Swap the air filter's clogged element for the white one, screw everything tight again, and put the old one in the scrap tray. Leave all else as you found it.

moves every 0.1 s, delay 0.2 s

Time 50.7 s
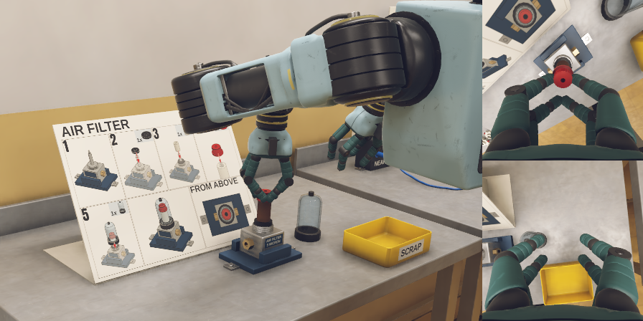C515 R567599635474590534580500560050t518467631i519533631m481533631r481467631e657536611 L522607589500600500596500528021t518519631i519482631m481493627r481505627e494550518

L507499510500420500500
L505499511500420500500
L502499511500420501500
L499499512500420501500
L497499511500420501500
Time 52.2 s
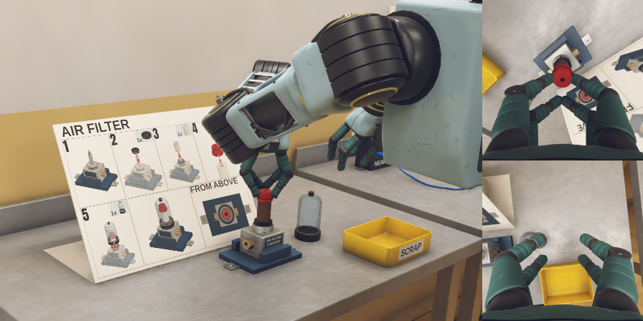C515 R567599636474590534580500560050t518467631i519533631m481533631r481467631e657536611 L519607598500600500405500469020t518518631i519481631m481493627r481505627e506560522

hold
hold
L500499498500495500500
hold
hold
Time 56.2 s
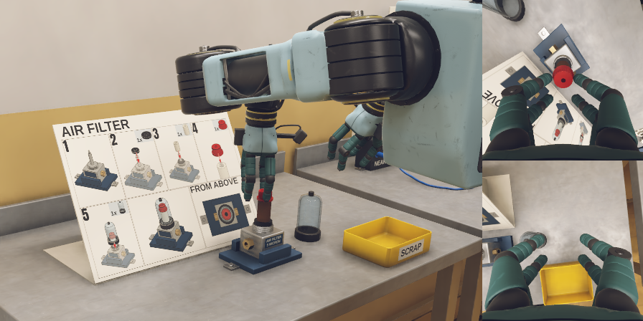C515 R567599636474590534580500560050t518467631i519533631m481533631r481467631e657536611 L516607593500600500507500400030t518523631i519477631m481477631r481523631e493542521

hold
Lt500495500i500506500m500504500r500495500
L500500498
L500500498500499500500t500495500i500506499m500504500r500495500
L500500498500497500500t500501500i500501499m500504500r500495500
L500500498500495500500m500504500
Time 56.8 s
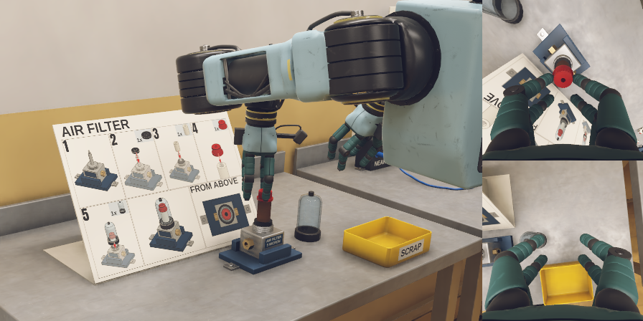C515 R567599636474590534580500560050t518467631i519533631m481533631r481467631e657536611 L516607593500600500505500400024t518521631i519480632m481479631r481520631e493542521

L500500497501489500500t500498499i500503499m500501500r500499500
L501499494501471500500t500491498i500512497m500508497r500492497
L502499490501450500500t500486496i500520493m500515494r500484493
L505499488500433500500t500484494i500524490m500520491r500480490e497510492
L507499489500425500500m500514493r500486493
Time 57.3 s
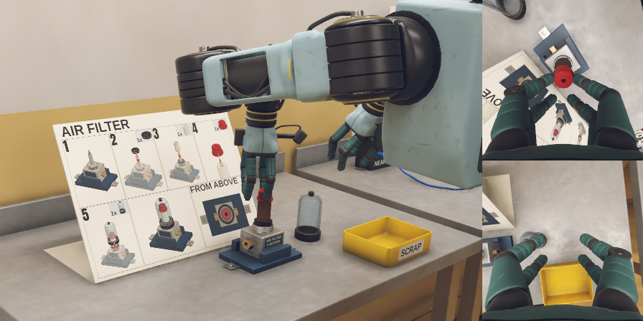C515 R567599636474590534580500560050t518467631i519533631m481533631r481467631e657536611 L516607592500600500522500403021t518520631i519482631m481486630r481512630e492543519

L509499490500421500500t501484494i500524489m500511495r500490495
L511499492500420500500
L512499495500420500500m500510495
L513499498500420500500
L513499500500420500500
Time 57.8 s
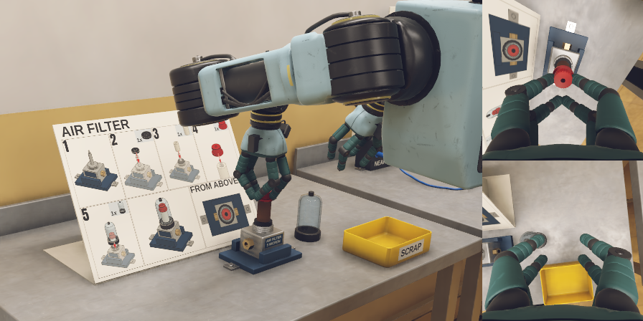C515 R567599635474590534580500560050t518467631i519533631m481533631r481467631e657536611 L519607589500600500594500465020t519518631i519482631m481494627r481505627e492547517

L512499503501419500500
L511499506501419500500e512513506
L509499508501419500500e514513507
L507499510501420500500e515512508
L505499511500420500500e516510509
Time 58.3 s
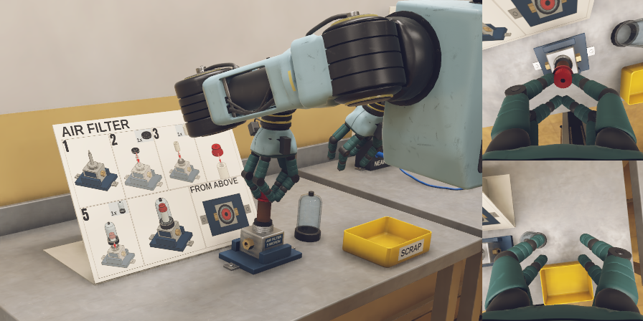C515 R567599635474590534580500560050t518467631i519533631m481533631r481467631e657536611 L524607590500600500576500565020t519518631i519482631m481494627r481505627e496551519

L502499511500420500500e516509509
L499499512500420500500
L497499511500420500500
L494499510501420501500
L492499509500420501500
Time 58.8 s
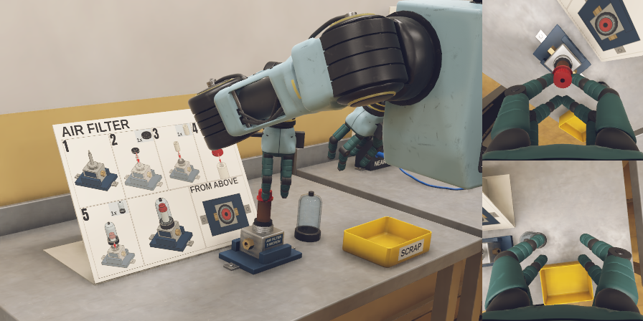C515 R567599636474590534580500560050t518467631i519533631m481533631r481467631e657536611 L525607594500600499492501600020t519518631i519482631m481494627r481505627e500554521

L490499507500420501500
L489499504500420500500
L488499502501420500500
L487499499500420501500e508511499
L487499497500420501500
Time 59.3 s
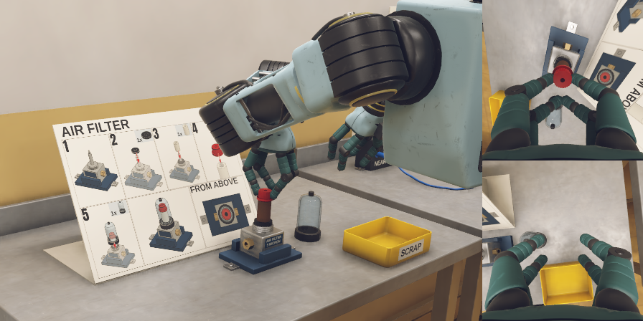C515 R567599636474590534580500560050t518467631i519533631m481533631r481467631e656536611 L522607598500600500405501532020t519518631i519482631m481494627r481505627e505557523

L488499494500420501500
L490499492500423500500t499485495i501525489
L493499493500443500500
L496499495500466500500i501525489
Li501525489
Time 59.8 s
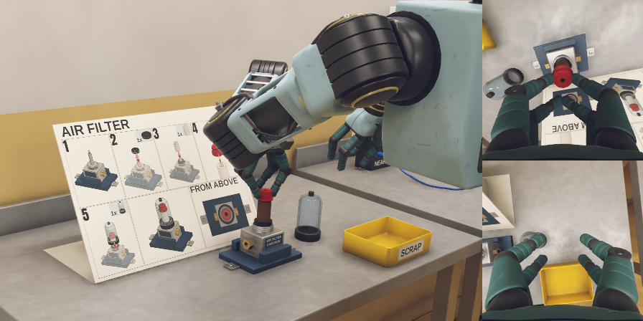C515 R567599636474590534580500560050t518467631i519533631m481533631r481467631e657536611 L518607597500600500425500434020t519518631i519482631m481494627r481505627e507562521

Li501525489
Li501525489
Li501525489
Lt500488496i501519492m500508496r500492496
L500499499500501500500t500496499i500507498m500503499r500497499
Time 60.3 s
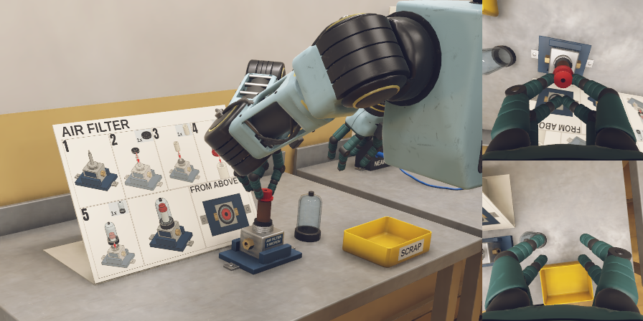C515 R567599636474590534580500560050t518467631i519533631m481533631r481467631e657536611 L517607596500600500440500420020t518519631i519482631m481494627r481505627e507563521

L500499499500502500500t500501500i500499500m500499500r500501500
L500499499500504500500t500503500i500497500m500497500r500503500
L500499500500510500500t500505500i500495500m500495500r500505500
L503500501500529500500
L506500503500550500500t500502500i500498500m500493501r500507501
L509500503500566500500t500499500m500492503r500509503
L511499503501575500500m500491503r500510503
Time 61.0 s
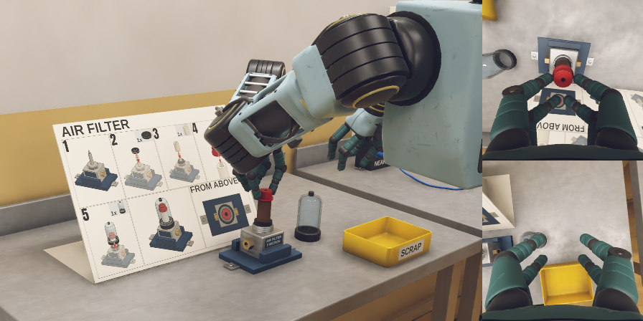C515 R567599636474590534580500560050t518467631i519533631m481533631r481467631e657536611 L517607597500600500427500431031t518524631i519477631m481489628r481510627e507561522

L512499500500578500500r500508503
L512499498500580499500m500495502r500506502e497491503
L512499495500580499500m500497501
L512499493500580499500
L510499491500580500500
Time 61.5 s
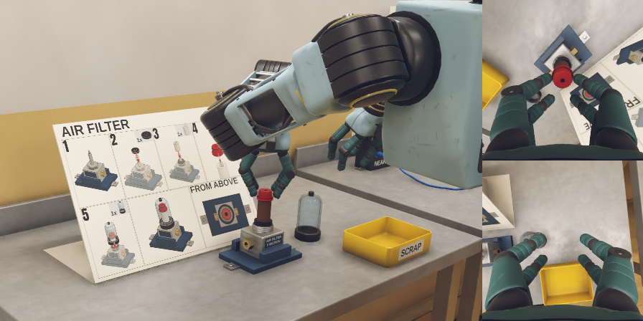C515 R567599636474590534580500560050t518467631i519533631m481533631r481467631e657536611 L522607598500600500403500523030t518523631i519477631m481479631r481521631e505557523

L508499489500580500500m500499500r500501500
L505499487500580500500
L504500486500580500500t501500500
L500499486500580500500
L499500486500576499500e488494493
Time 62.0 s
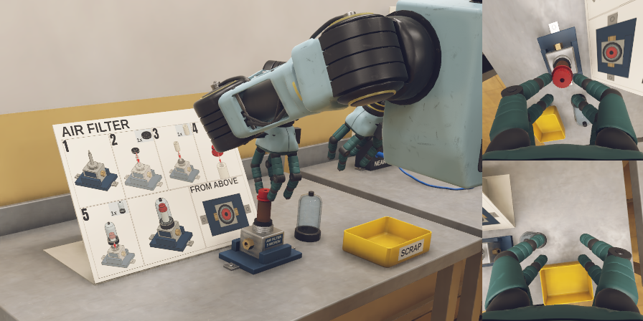C515 R567599636474590534580500560050t518467631i519533631m481533631r481467631e657536611 L525607595500600500472500596030t518523631i519477631m481477631r481523631e500554522

L498499490500556499500e492497495
L499500493500534499500
L499499496500515500500
hold
hold
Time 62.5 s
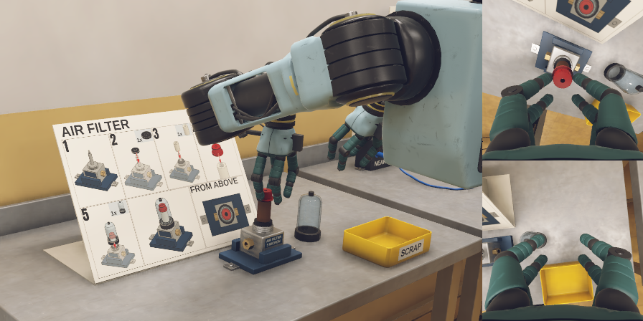C515 R567599636474590534580500560050t518467631i519533631m481533631r481467631e657536611 L525607591500600500549500587030t519523631i519477631m481477631r481523631e497552519

hold
L500500499500499500500t500494500i500506500m500505500r500494500
hold
L500500499500498500500t500494500m500505500
L500499499500497500500t500500499i500501500m500505500r500495500
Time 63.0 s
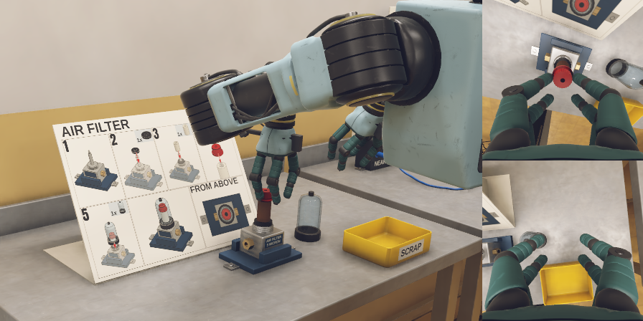C515 R567599636474590534580500560050t518467631i519533631m481533631r481467631e657536611 L525607591500600500551500586023t519520632i519480632m481480631r481519631e497552519

L500499499500495500500t500494497i500510496m500508497r500492497
L500500500500490500500t500488495i500519492m500515493r500485493
L501499503500472500500t500483494i500525489m500520490r500480490
L502499506500452500500m500515493r500485493
L501499509500436500500m500509496
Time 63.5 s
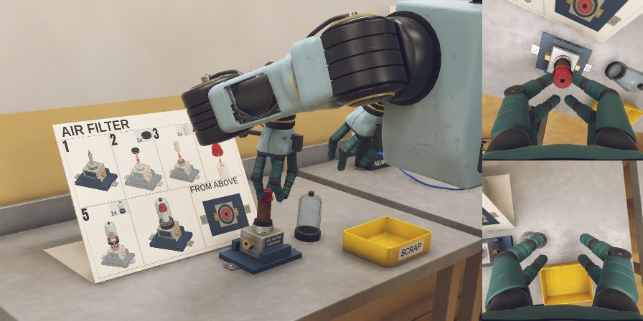C515 R567599636474590534580500560050t518467631i519533631m481533631r481467631e657536611 L525607592500600500541500591020t519518631i519481631m481494626r481506627e498553520

L500499510500429500500r500491496
L497499510501426500500
L495499509501425501500
L493499508500424501500
L492499507500424500500e512508505
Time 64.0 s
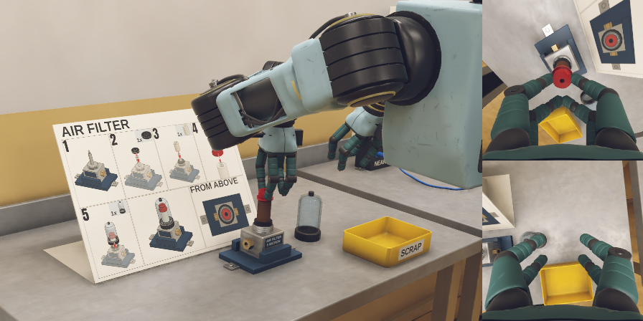C515 R567599636474590534580500560050t518467631i519533631m481533631r481467631e657536611 L525607596500600500455500589020t519517631i519481631m481494627r481505627e502555522

L490499505500424500500e511509503
L489499503501425500500
L488499500500425501500
L489499498500426501500
L490499497500433500500
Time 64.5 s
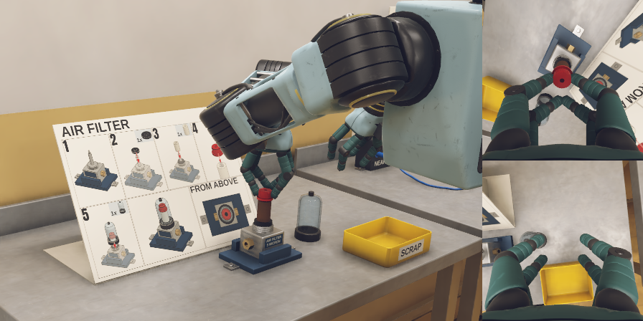C515 R567599635474590534580500560050t518467631i519533631m481533631r481467631e657536611 L521607598500600500401500510020t519517631i519481631m481494627r481505627e505558523

L492499496500442500500
L493499495500454500500
L495498495500464500500
L497498496500473500500
L498497497500480500500
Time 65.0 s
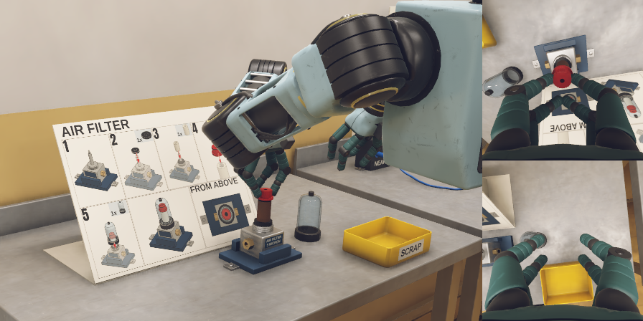C515 R567599635474590534580500560050t518467631i519533631m481533631r481467631e657536611 L518606597500600500420500439020t519518631i519481631m481494627r481505627e506561522

L498497498500486501500
L499496498500490501500
hold
L500498498
hold
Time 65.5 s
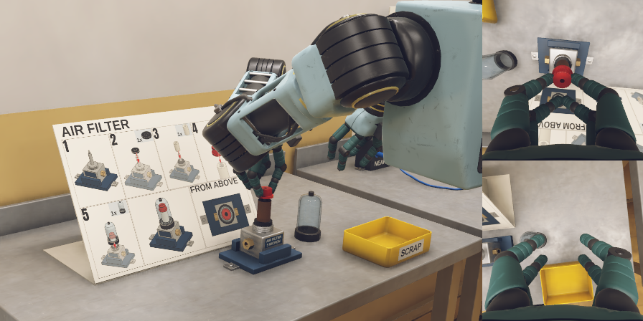C515 R567599636474590534580500560050t518467631i519533631m481533631r481467631e657536611 L517606597500600500435499424020t519518631i519481631m481494627r481505627e506561521

hold
R494499492500499500500t500505501i500495500m500495500r500505500 L500489498
R487498484500497500500 L498479497
R477497473500495499500t500505500i500495500m500495500r500505500 L490474489502501501500
R468497463499492499500i500498500m500498500r500502500 L480476478503502502500e482503482
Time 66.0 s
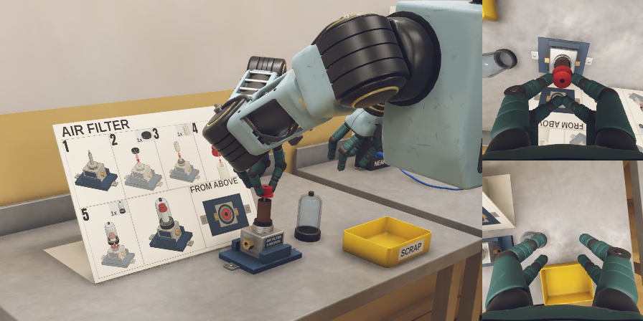C515 R566599635474590534580500561046t518469631i519531631m481531631r481469631e656536611 L517604596500600499435499424020t519517631i519481631m481494627r481505627e506561521

R458496453499488499500t500507498i500489497m500489497r500511497 L465484463506505504500e471511463
R452496446499485499500t500503500i500497500m500497500r500503500 L453490450508507507500
R448495442499482499500t500507498i500489497m500489497r500511497 L444495440510510510500
R447495441499480499500t500499501i500502501m500502501r500498501 L441497435511511513500
R447495441499479499500 L439497433512512514500
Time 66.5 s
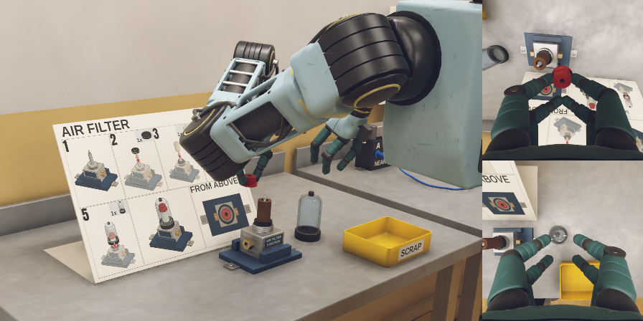C515 R550598618470591529569500572030t518477630i519523630m481523630r481477630e642539614 L504597584494599508430502428020t519517631i519481631m481494627r481505627e495564507

R448497441499478500500 L440497433511512515500
R450503444500479500500 L444497437510511513500
R455512450500481501500 L451498445507509511500
R469524465500485501500 L462498457505506508500
R483533481500489501500 L473498469503504506500
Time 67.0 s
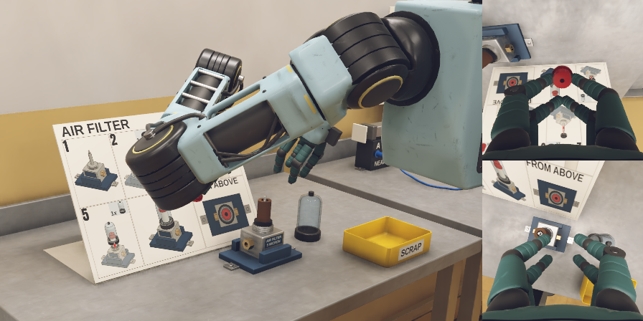C515 R530598596465592519547499588033t518475631i519525631m481525631r481475631e621542613 L481596560479595525421499439020t519517631i519481631m481494627r481505627e483561473

R495536493500493501500 L485499482
R500533499
R502529500
R502525500
R502517499
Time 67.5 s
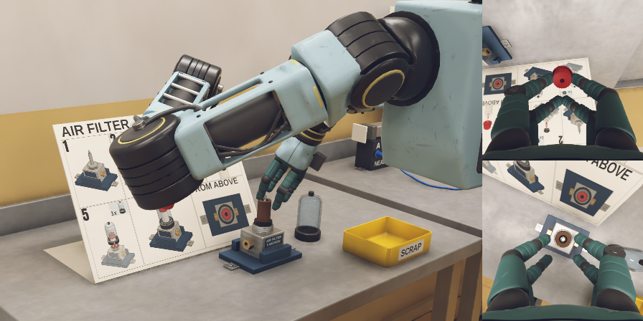C515 R525609592463592516538500593034t518475631i519525631m481525631r481475631e616547610 L474596553476593529419497442020t519517631i519481631m481494627r481505627e481557462

R501509499 L501499499
hold
hold
hold
hold
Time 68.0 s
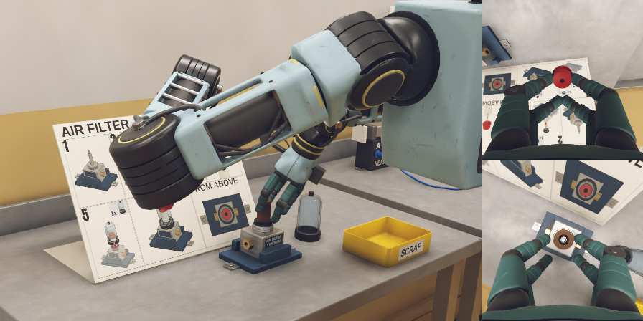C515 R525614591463591516538500593034t518475631i519525631m481525631r481475631e616550609 L473596553476593528419496442020t519517631i519481631m481494627r481505627e481557462

hold
hold
R503500501 L502500500
hold
hold
L502499500
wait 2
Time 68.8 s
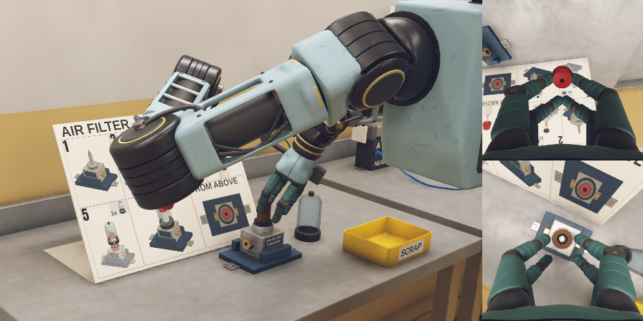C515 R525615592463591516538500593034t518475631i519525631m481525631r481475631e617550609 L474596553476593528419496442020t519517631i519481631m481494627r481505627e481557462

R501499500500499500500t500510500i500490500m500490500r500510500
Rt500504499i500494499m500494499r500506499
Rt500504500i500496500m500496500r500504500
R501499500500499500500m500495500r500505500
Rt500506499i500492498m500493498r500507498
R502499500500498500500t500511497i500485495m500486495r500514495
Rt500514495i500479492m500483493r500517493
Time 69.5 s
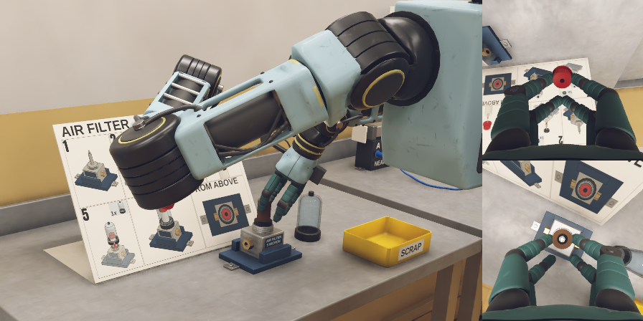C515 R525615592463591515537500593024t518480631i519520631m481517631r481483631e617549609 L474596553476593528419496442020t519517631i519481631m481494627r481505627e481557462

R502498500m500487494r500513494
R502489500t500514495i500479491m500491496r500509496
R501477500
R501465500 Lt499486495i501525489
R502458500
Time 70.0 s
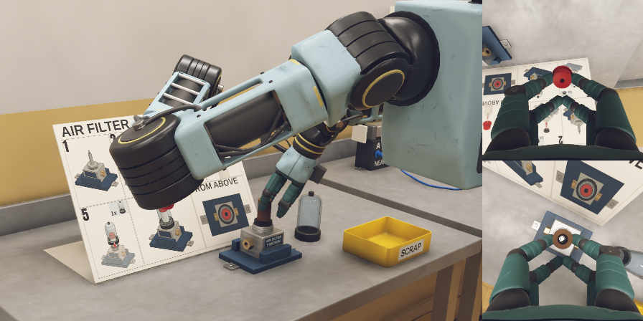C515 R525613592462592514535500594019t518483631i519518631m481506627r481494627e617548610 L474596553476593528419496442020t519517631i519481631m481494627r481505627e481557462

R503455500
R507456501
R521464506500501500500
R537473513500504500500
R557484519499507500500
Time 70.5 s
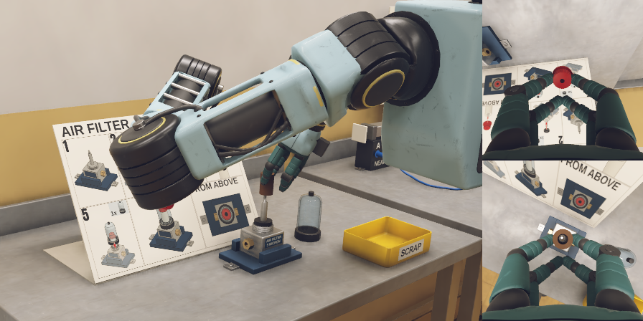C515 R526598592462591515535500594019t518483631i519518631m481506627r481494627e619542612 L474596553476593528419496442020t518518631i519481631m481494627r481505627e481557462

R572491524499510500500
R582495527499513499500
R586497528500515499500
R587499528500516499500
R585503528500517499500
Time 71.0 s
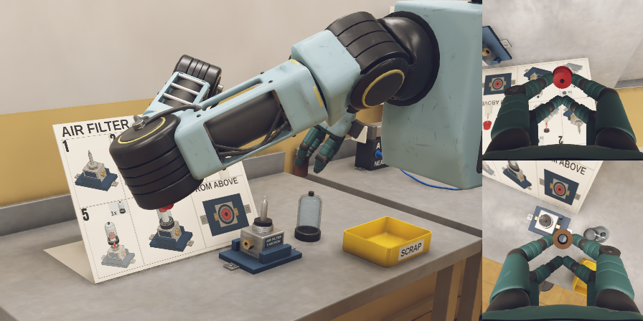C515 R549592600463591518545501589019t518483631i519518631m481506627r481494627e645538614 L474596553476593528419496442020t518518631i519481631m481494627r481505627e481557462

R576519525500517499500
R565537521500517499500
R551554515500515499500
R539560510500512499500
R528554506501509499500
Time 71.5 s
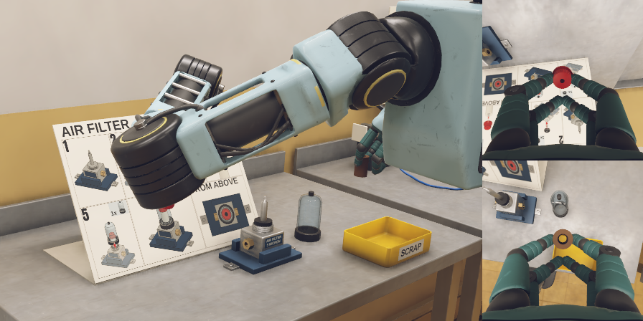C515 R578598610468591525563501577019t518483631i519518631m481506627r481494627e672534604 L474596553476593528419496442020t518518631i519481631m481494627r481505627e481557462

R520542504
R512526502501503500500
R507514500
hold
hold
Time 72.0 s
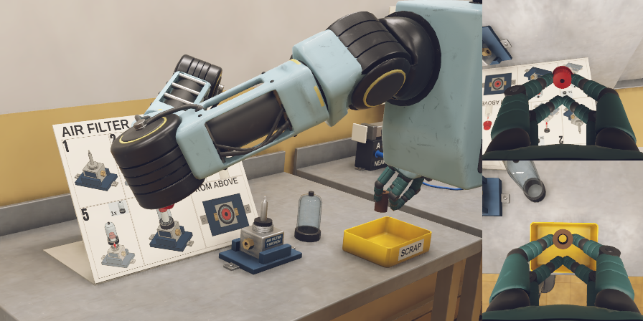C515 R588615613471591529571500571019t518483631i519518631m481506627r481494627e674537602 L474596553476593528419496442020t518518631i519481631m481494627r481505627e481557462

hold
hold
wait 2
R500499499 Lt501486495i499525488
R499499499 Li499525488
Li499525488
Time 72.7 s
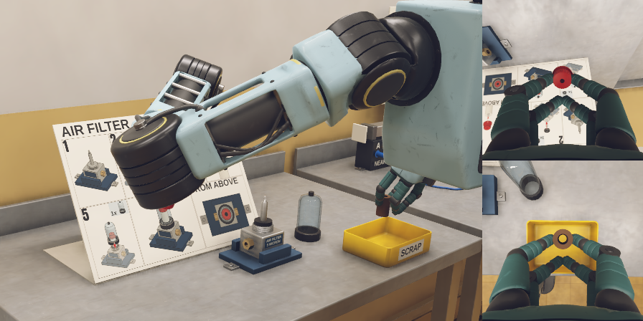C515 R588616613471591529571500571019t518483631i519518631m481506627r481494627e674537602 L474596553476593528419496442020t518518631i519481631m481494627r481505627e481557462

Li499525489
Li499524489
Li499524489
Li499524489
Li499524489
R501505499500502500500 Li499524489
R501515500500507500500 Li499524489
R501527501500509500500e487510507 Li499524489
R501536501 Li499524489
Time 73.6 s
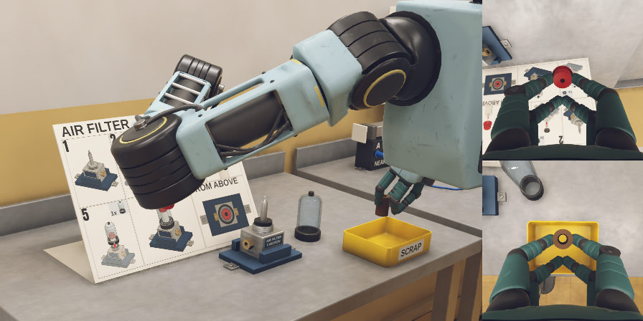C515 R588617613472591529572500570019t518483631i519518631m481506627r481494627e674538602 L474596553476593528419496442020t519518631i519481631m481494627r481505627e481557462

R501538501 Li499524489
R501533500 Li499524489
R501524499 Li499524489
R501517498
R501511499
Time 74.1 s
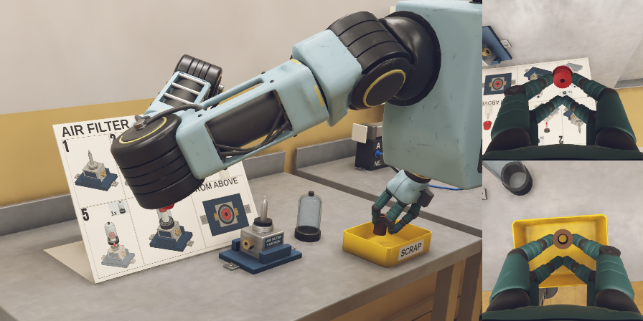C515 R588629614474591531576500564019t518483631i519518631m481506627r481494627e669542604 L474596553476593528419496442020t519518631i519481631m481494627r481505627e481557462

R501509499
R501507499
hold
hold
hold
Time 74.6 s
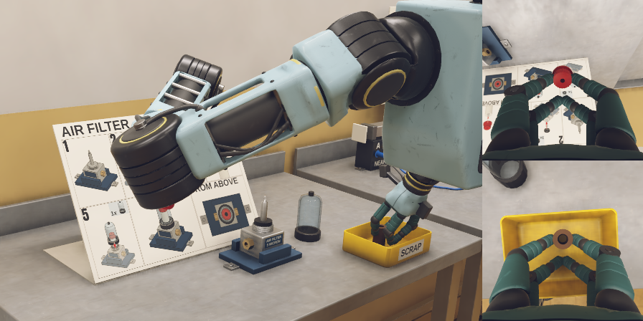C515 R588634613474591531576500565019t518483631i519518631m481506627r481494627e667544604 L474596553476593528419496442020t519518631i519481631m481494627r481505627e481557462

hold
Rt500510497i500484494m500494498r500506498
Rt500503499i500494498m500498499r500502499
R500501500500499500500t500499500i500501500m500501500r500499500
Rt500497500i500503500m500503500r500497500
R501500500500498500500t500495500i500505500m500505500r500495500
R501498500t500493500i500507500m500512502r500488502
R501488500500500500500t500496500i500504500m500513503r500487503
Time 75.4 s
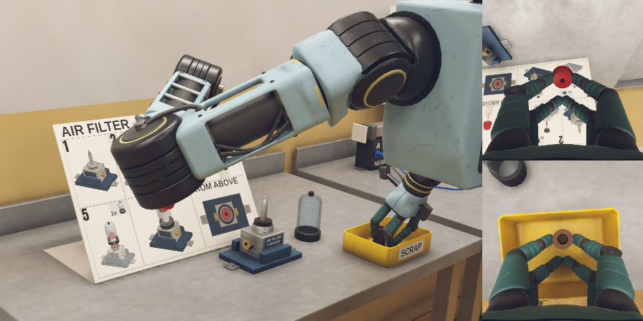C515 R588635613474591531576500565026t518479631i519521631m481509627r481491627e667545604 L474596553476593528419496442020t519518631i519481631m481494627r481505627e481557462

R500475499500502500500i500501500m500511503r500489503
R501462501m500507502r500492502
R505453505500500500500m500505501
R513451518501492502500
R522452531502484503500
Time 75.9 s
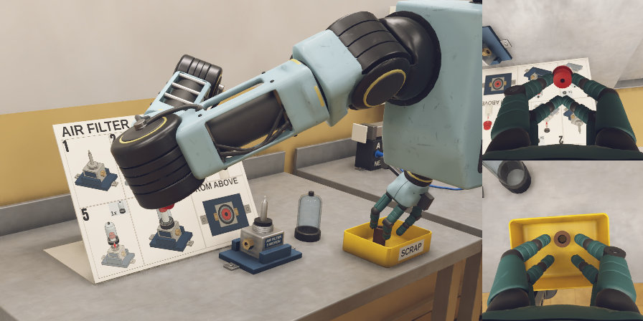C515 R588625614474591531576500565033t518475631i519525631m481523631r481477631e671540603 L474596553476593528419496442020t519518631i519481631m481494627r481505627e481557462

R530458543503477504500
R533463549504474505500
R530470545504477505500
R523477536504483505500
R514485523
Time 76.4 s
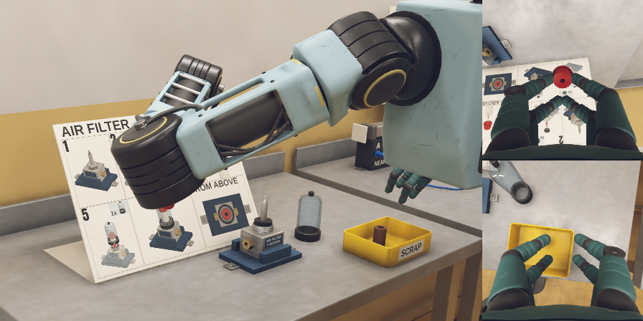C515 R598610628463589525557501582033t518475631i519524631m481524631r481476631e685528593 L474596553476593528419496442020t519518631i519481631m481494627r481505627e481557462

R507492511502495502500
hold
hold
hold
hold
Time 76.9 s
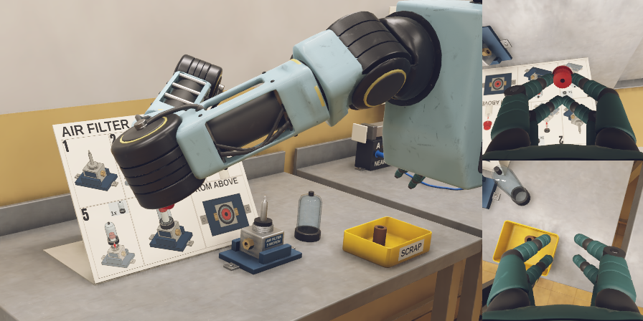C515 R602606634458587524550500587033t518475631i519524631m481524631r481476631e687526590 L474596553476593528419496442020t519518631i519481631m481494627r481505627e481557462

hold
hold
hold
R500500498
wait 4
B502496506
B505488517
R501500500 B508479531
B511471543
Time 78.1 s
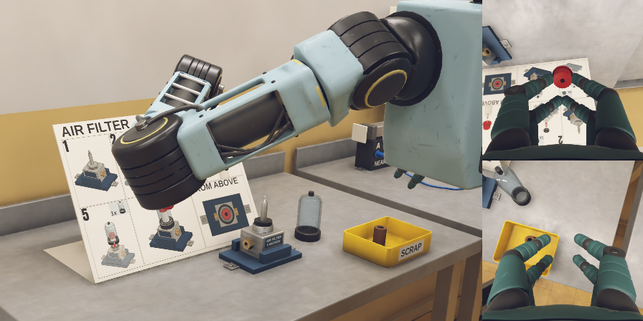C515 R599606635457587524548500588033t518475631i519524631m481524631r481476631e686526594 L473596552475593528420497440020t519518631i519481631m481494627r481505627e483557462

B515464554
B519458563
B521454570
B523450576
B524448580
